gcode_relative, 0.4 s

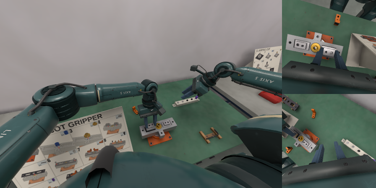R 410 -376 1055, 33 37 -87, 75 -66 1, 34. L 336 -147 972, -31 1 -95, 1 100 0, 36. Base. Head -17 43. Camera 109 -24 1424, 70 -22 -68, -29 -96 0

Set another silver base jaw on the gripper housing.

T2 G91 G1 X0.8 Y0.7 Z-10.0 A-0.2 B-0.3 C0.0 S0.0
